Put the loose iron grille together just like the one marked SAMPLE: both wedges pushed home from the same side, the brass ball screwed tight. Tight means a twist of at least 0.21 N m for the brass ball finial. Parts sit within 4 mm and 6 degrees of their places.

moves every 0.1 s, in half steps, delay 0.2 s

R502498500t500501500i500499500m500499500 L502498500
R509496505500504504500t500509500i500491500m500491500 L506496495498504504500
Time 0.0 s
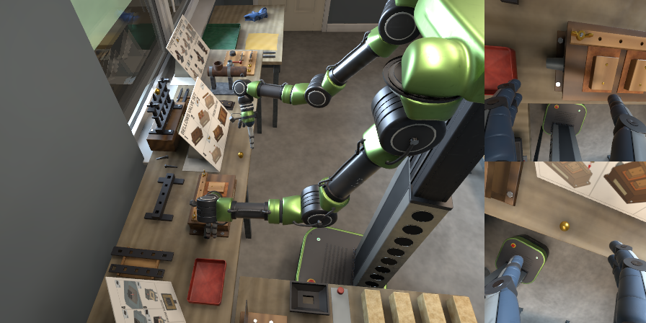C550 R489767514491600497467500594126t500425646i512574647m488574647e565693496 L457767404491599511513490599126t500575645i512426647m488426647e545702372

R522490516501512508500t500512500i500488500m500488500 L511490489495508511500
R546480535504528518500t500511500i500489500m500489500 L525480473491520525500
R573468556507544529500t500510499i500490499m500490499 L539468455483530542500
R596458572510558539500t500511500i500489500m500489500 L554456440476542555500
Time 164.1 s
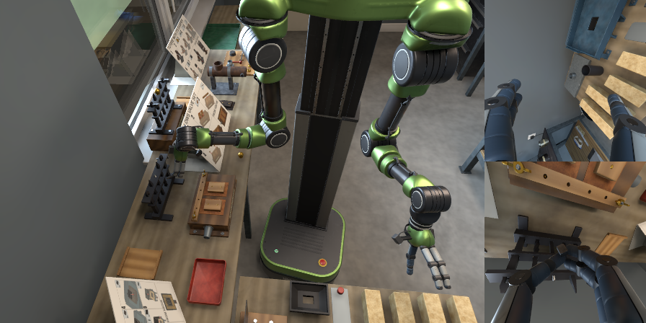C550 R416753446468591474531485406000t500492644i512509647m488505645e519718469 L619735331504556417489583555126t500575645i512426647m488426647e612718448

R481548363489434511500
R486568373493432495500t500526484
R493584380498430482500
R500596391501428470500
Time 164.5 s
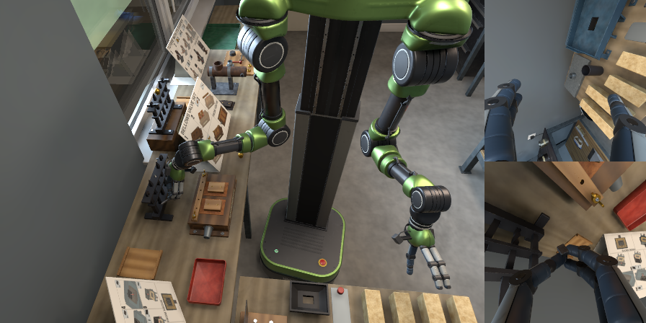C550 R413759421472585455566483427000t500493643i512509647m488505645e518718471 L618735331504556417489583555126t500575645i512426647m488426647e612718448

R507602403504428463500
R513596418504434467500
R515584432503442473500i500469481
R513562454502460484500
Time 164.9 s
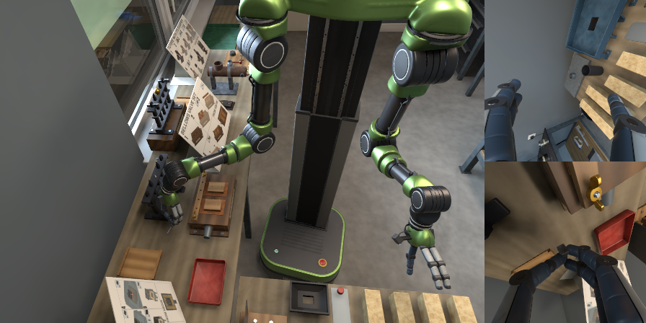C550 R415776402509588453586470460000t500493643i512509647m488505645e503719463 L618735331504556417489583555126t500575645i512426647m488426647e612718448

R509540473501474490500
R507526487
R504522496t500524487i500470482m500483491
R502530500t500518491i500474485m500487494
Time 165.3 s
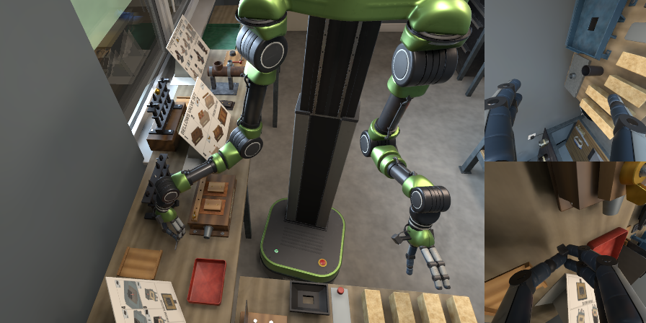C550 R417787393529586458590461481000t500493643i512509647m488505645e491717456 L618735331504556417489583555126t500575645i512426647m488426647e612718449

R500538502t500517492i500475486m500488494
R500540502
R500532502
R500524500
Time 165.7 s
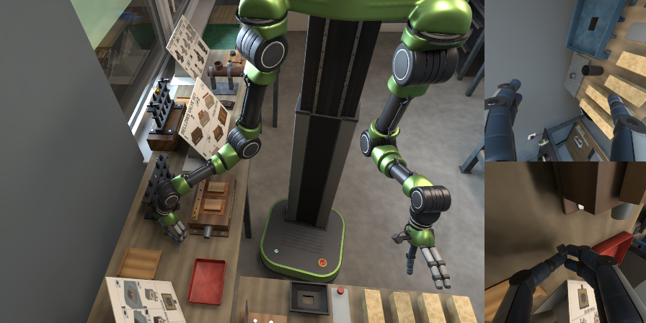C550 R417793393529586459590460482000t500492644i512509647m488505645e489716455 L618735331504556417489583555126t500575645i512426647m488426647e612718449

R502516502
R502510502
R502506502
hold
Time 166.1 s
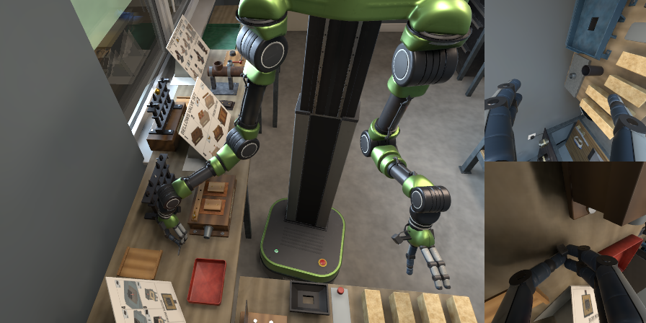C550 R417797393529586458590460482000t500492644i512509647m488505645e488716454 L618735331504556417489583555126t500575645i512426647m488426647e612718449

R500502500
hold
hold
R502500502t500521489i500473484m500486493
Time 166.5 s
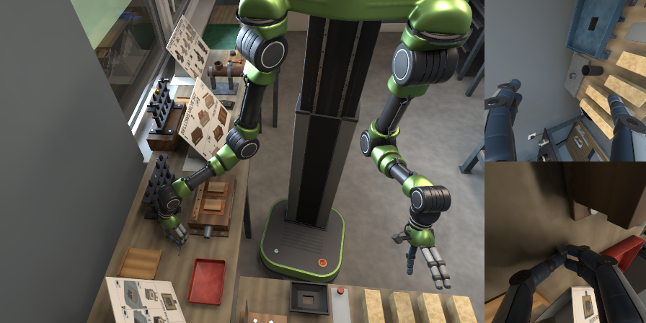C550 R417798393529586458590461482000t500492644i512509647m488505645e488716454 L618735331504556417489583555126t500575645i512426647m488426647e612718449

Rt500523487i500472482m500485492
Rt500525485i500470481m500483491
Rt500526484i500468480m500481490
hold
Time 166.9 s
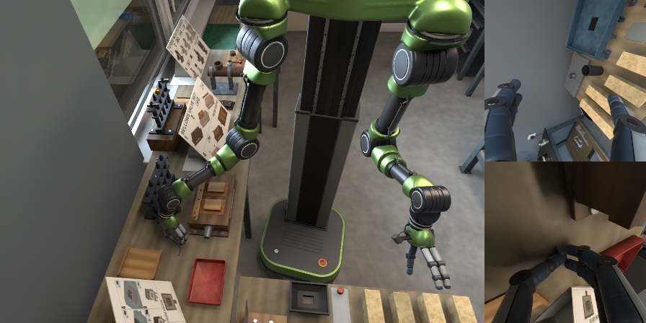C550 R417798393529586458590461482000t500492644i512509647m488505645e488716454 L618735331504556417489583555126t500575645i512426647m488426647e612718449

Rt500520489i500475486m500486493
Rt500507497i500491496m500495498
Rt500499500i500501500m500501500
Rt500498500i500502500m500502500
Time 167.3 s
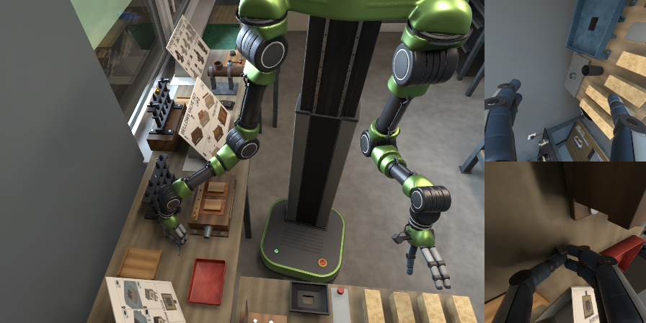C550 R417798393529586458590461482000t500492644i512509647m488505645e488716454 L618735331504556417489583555126t500575645i512426647m488426647e612718449

Rt500497500i500503499m500504500
Rt500496500i500503499m500505500
Rt500489501i500509499m500511501
Rt500491501i500507499m500510501
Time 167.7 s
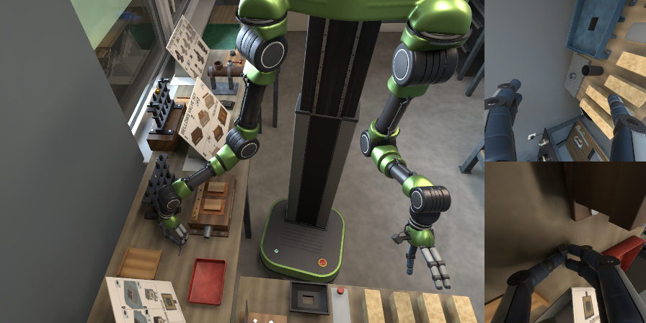C550 R417798393529586458590461481004t500489644i512512647m488507645e488716454 L618735331504556417489583555126t500575645i512426647m488426647e612718449

Rt500491502i500505500
Rt500492502m500505501
Rt500492502
Rt500492502
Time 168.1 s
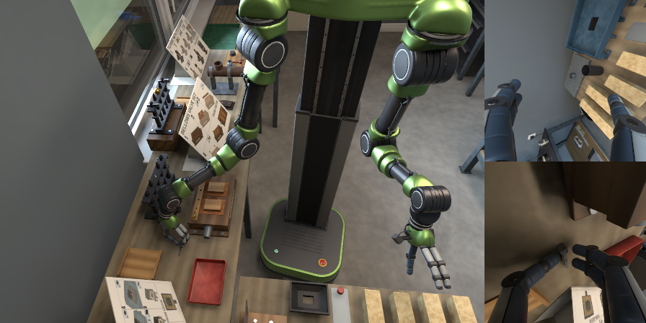C550 R417798393529586458590461481018t500483644i512519646m488517646e488716454 L618735331504556417489583555126t500575645i512426647m488426647e612718449

Rt500492502
R500500502t500491502
R500496502t500491503
R500490502502498502500t500491503
R500482502505498506500
R500472500516492514500
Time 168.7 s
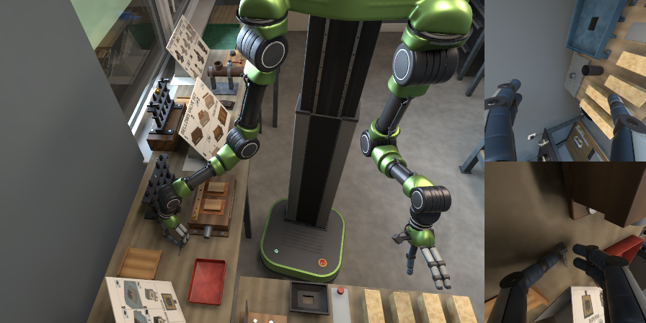C550 R417797393529586458590461481022t500480645i512520647m488519646e488716454 L618735331504556417489583555126t500575645i512426647m488426647e612718448

R502466498527488523500t500501500
R502462496538482532500t500505499
R504464496542482538500t500506498
R504472496536484532500
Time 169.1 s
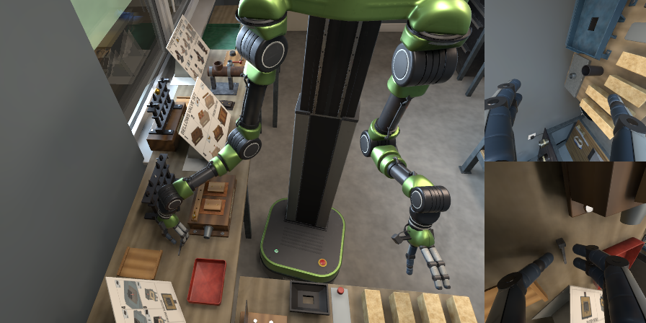C550 R417794393524591467593469482029t500473647i512520647m488519646e490717454 L618735331504556417489583555126t500575645i512426647m488426647e612718449

R504480496524490521500
R502490500513494511500t500501500
hold
hold
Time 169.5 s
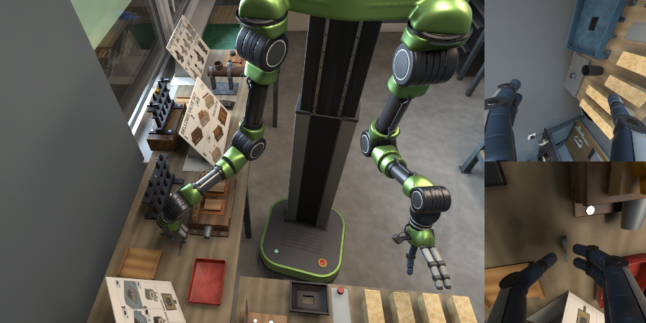C550 R417789393508599489599491487023t500479645i512520647m488519646e493717453 L618735331504556417489583555126t500575645i512426647m488426647e612718449

hold
hold
R502506502
R502516502
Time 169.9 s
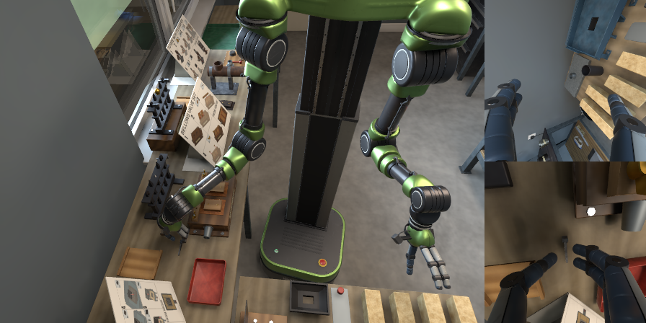C550 R417789393506599492599493488023t500479646i512520647m488519646e494717453 L618735331504556417489583555126t500575645i512426647m488426647e612718449

R502530502
R502542502502500500500
R502544502
R502538502
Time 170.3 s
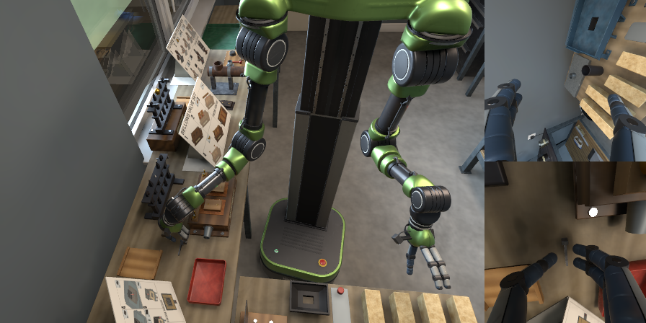C550 R417792393506599492599493488023t500479646i512520647m488519646e493717453 L618735331504556417489583555126t500575645i512426647m488426647e612718449

R502526502
R502516502
hold
hold
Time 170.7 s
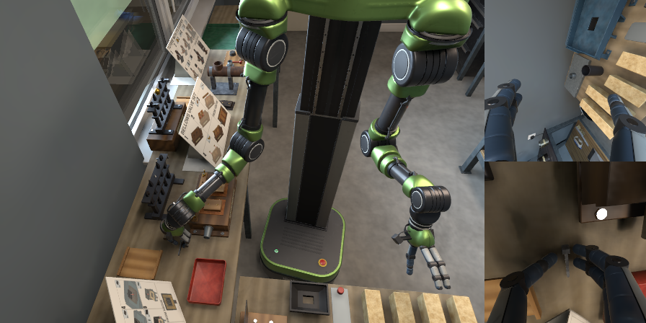C550 R417799393506600493599493488023t500480646i512520647m488519646e492716451 L618735331504556417489583555126t500575645i512426647m488426647e612718449

hold
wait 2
R506506501t500504500i500495500m500496500
hold
R506508501t500504500i500495500m500495500
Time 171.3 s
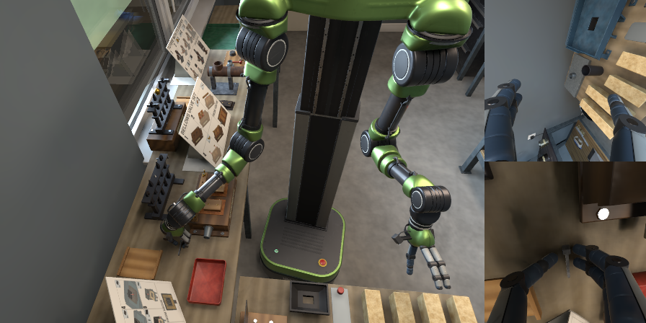C550 R417799393506600493599494488022t500480645i512520647m488519646e492716451 L618735331504556417489583555126t500575645i512426647m488426647e612718449

R506508501t500504500i500495500m500495500
Rt500504500i500495500m500495500
R506506501i500495500m500495500
R506504503t500504501i500494500m500495500
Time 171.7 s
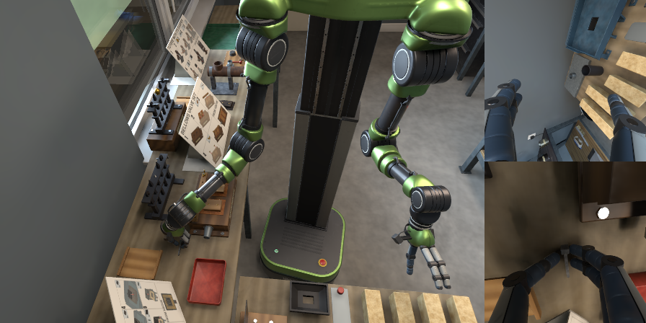C550 R417799392505600493599494488013t500484645i512514647m488514647e492716451 L618735331504556417489583555126t500575645i512426647m488426647e612718449

R504500504i500494500m500495500
R503490506t500504501i500494500m500495500
R503480506t500501500i500498499m500499500
R499462506t500513494i500490495m500491496
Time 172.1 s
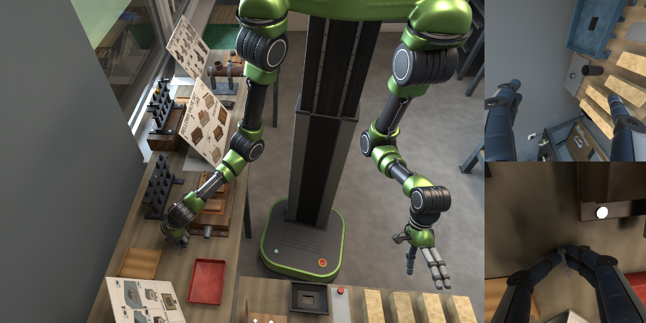C550 R417799392505600493599494488005t500487646i512509647m488508647e492716451 L618735331504556417489583555126t500575645i512426647m488426647e612718448

R497446508498500500500t500525485i500481489m500482490
R494432517496506502500t500532478i500474484m500475485
R489422529492516505500t500530480i500474485m500476486
R486414554483534512500i500473484m500476486
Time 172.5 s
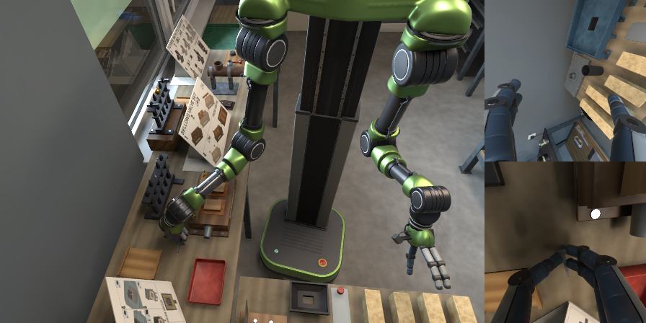C550 R417792393506600492599493488001t500490644i512508647m488507646e493717452 L618735331504556417489583555126t500575645i512426647m488426647e612718449

R484410576474552521500t500528482i500472484
R488410594463564532500
R491414602460570541500
R498420609460574543500
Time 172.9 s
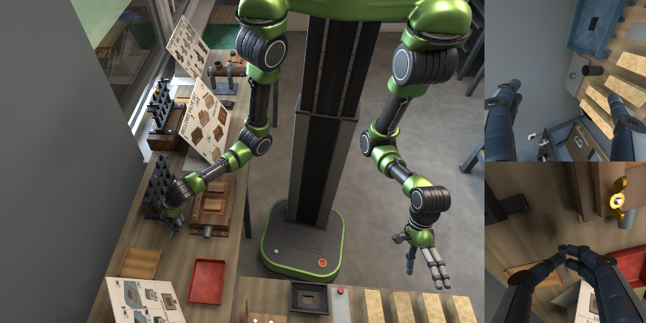C550 R414777403494598481594499467000t500491644i512508647m488507646e500718460 L618735331504556417489583555126t500575645i512426647m488426647e612718449

R505426614464576538500
R512434623472578523500
R517444633480578504500
R520456641488578483500
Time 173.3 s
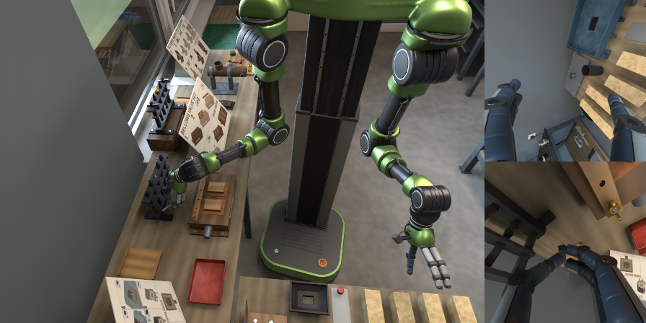C550 R413763422460586469569506428000t500491644i512508647m488507646e517718472 L619735331504556417489583555126t500575645i512426647m488426647e612718449

R522468644494574464500
R516478645499570452500
R507484640500564444500
R496488627500556444500
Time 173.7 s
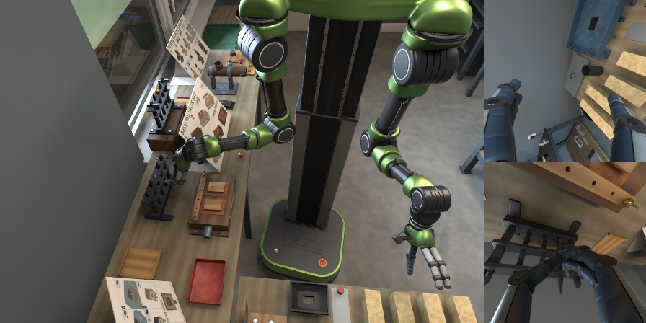C550 R416755447458589482530495405000t500491644i512508647m488507646e524717473 L619735331504556417489583555126t500575645i512426647m488426647e612718448

R488492608500548450500
R487494580502534462500
R492494551501522476500
R497496527500510486500t500527483m500475485
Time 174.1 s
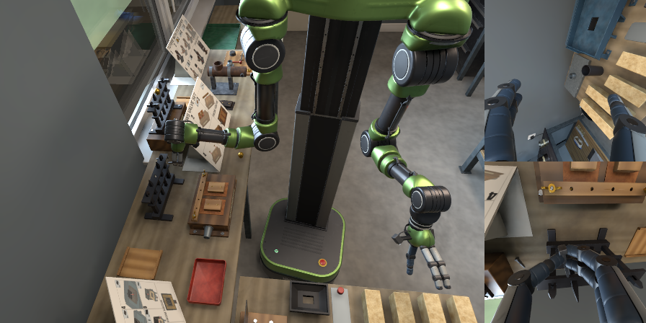C550 R416754468484598491495490401000t500491644i512508647m488507646e509719466 L618735331504556417489583555126t500575645i512426647m488426647e612718448

hold
R500498504502502498500
hold
hold
